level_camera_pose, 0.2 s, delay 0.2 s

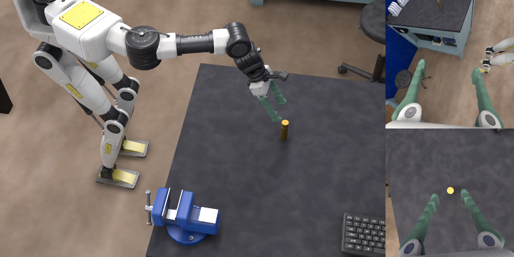R 204 1466 1223, 44 89 -13, -30 0 -95, 62. L -117 1200 2123, 26 73 -63, -94 33 0, 124. Camera 2518, -5 79 62, 100 6 0
R551867556544589487470500405062 L471800781526573437406533500124

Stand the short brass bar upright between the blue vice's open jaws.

R553871555544589487470500405062
